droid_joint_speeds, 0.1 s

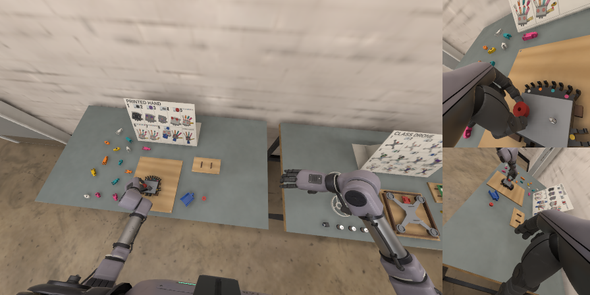R joints -12 55 129 82 -76 -48, 340 -300 299, 0 1 -100, 18 98 1, 96, tips 15 -12 123, 26 105 124, 5 106 125, -16 106 122, -40 102 103. L joints -24 22 88 -16 -42 67, 298 479 50, -1 0 -100, -72 -70 1, 9, tips 14 -29 124, 22 -62 125, 5 -45 63, -12 -42 56, -28 -40 51. Torso joints 705. Base. Camera 218 6 944, 39 4 -92, 11 -99 0

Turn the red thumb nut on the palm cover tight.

[0.00, -0.01, 0.00, -0.01, -0.01, 0.00, 0.00, 0.000, 0.000, 0.000, 0.000, 0.000, 0.000, 0.000, 0.000, 0.000, 0.000, 0.000, 0.000, 0.000, 0.000, 0.000, -0.11, 0.38, 0.08, 1.57, 0.62, -2.18, 1.00, 0.000, 0.000, 0.000, 0.000, 0.000, 0.000, 0.000, 0.000, 0.000, 0.000, 0.000, 0.000, 0.000, 0.000, 0.000, 0.000, 0.000, 0.000, 0.00]
